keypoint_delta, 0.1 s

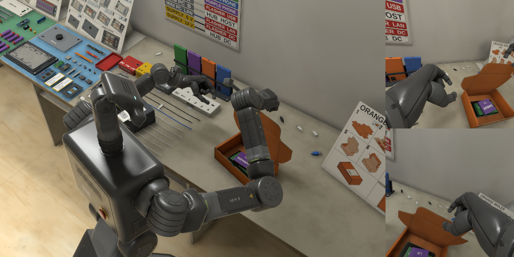R 209 1241 1246, 5 97 25, 77 -20 61, 15, tips 15 25 124, 15 68 125, 6 43 74, -10 40 66, -22 40 59. L 25 1323 1390, 57 64 -51, -69 5 -72, 10, tips 15 -28 124, 16 -64 124, 6 -44 73, -10 -40 65, -21 -39 59. Base. Camera 2299, -2 73 68, 100 3 0

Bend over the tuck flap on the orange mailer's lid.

R502525500504499503497500497t500500500i500500500m500500499r500500500l500500500 L501500499494501496504500506t500504500i500495501m500500502r500500501l500500502 B500500500
